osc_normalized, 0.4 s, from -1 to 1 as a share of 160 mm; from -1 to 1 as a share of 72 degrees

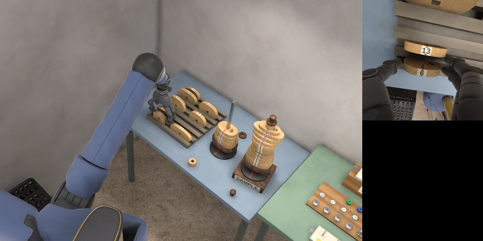R -4 -1057 58, 0 0 -100, -94 33 -1, 103, tips 0 -64 177, 15 62 178, -15 62 178. Base. Camera -445 397 1645, 15 -67 -73, -96 -29 7

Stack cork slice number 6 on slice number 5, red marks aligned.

[0.002, 0.003, -0.029, 0.000, 0.000, 0.000, -0.39, 0.000, -0.012, 0.000, 0.000, 0.019, 0.000, 0.000, 0.014, 0.000, 0.000, 0.000, 0.000]
